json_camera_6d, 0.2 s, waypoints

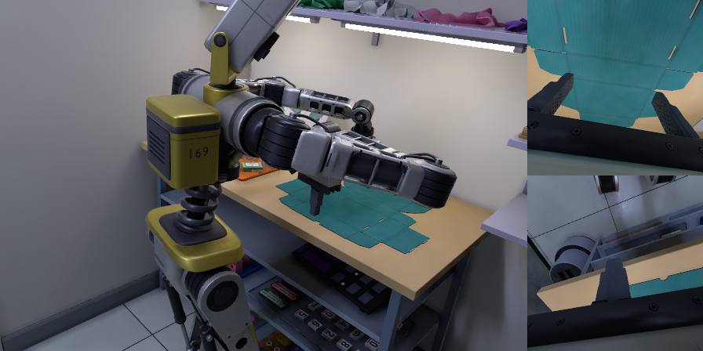R 135 91 1141, -8 91 40, -61 -36 70, 0. L 322 -16 1417, 11 84 53, -61 -36 71, 110. Base. Camera 660, 8 -91 -40
{"right": {"position": [0.135, 0.091, 1.141], "rotation": [-0.787, 0.190, -0.587, -0.612, -0.358, 0.705], "gripper": 0.000}, "left": {"position": [0.322, -0.016, 1.417], "rotation": [-0.787, 0.401, -0.468, -0.606, -0.364, 0.707], "gripper": 0.110}, "base": [0.000, 0.000, 0.000]}

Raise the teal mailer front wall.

{"right": {"position": [0.135, 0.091, 1.140], "rotation": [-0.787, 0.191, -0.587, -0.612, -0.359, 0.704], "gripper": 0.000}, "left": {"position": [0.323, -0.016, 1.416], "rotation": [-0.787, 0.401, -0.468, -0.606, -0.366, 0.706], "gripper": 0.110}, "base": [0.000, 0.000, 0.053]}
